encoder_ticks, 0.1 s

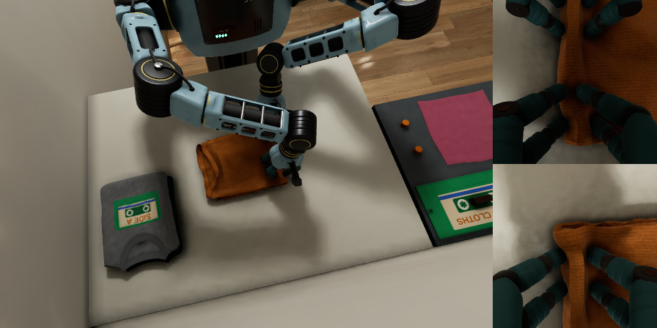R joints 100 0 -109 72 -77 83 -19, 478 22 19, 0 -14 -99, -4 -99 14, 17, tips 18 -15 131, 19 18 132, -19 22 130, -19 -15 131. L joints 110 24 -115 136 -121 70 30, 369 23 28, 48 -14 -87, -3 -99 14, 7, tips 18 9 131, 19 -14 131, -19 -14 132, -19 23 131. Torso joints 559. Base. Camera 716 -105 754, -35 5 -93, 24 97 -4
3190,2053,806,2873,1173,2993,1830,17,18,-15,131,19,18,132,-19,22,130,-19,-15,131,3297,2325,738,3599,670,2842,2393,7,18,9,131,19,-14,131,-19,-14,132,-19,23,131,559,0,0,2048

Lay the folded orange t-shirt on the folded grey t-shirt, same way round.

3187,2061,805,2877,1172,2989,1826,0,18,-10,131,19,12,132,-19,23,131,-19,-10,131,3293,2315,740,3592,670,2845,2398,2,18,4,131,19,-15,131,-19,-8,131,-19,23,131,559,0,0,2048
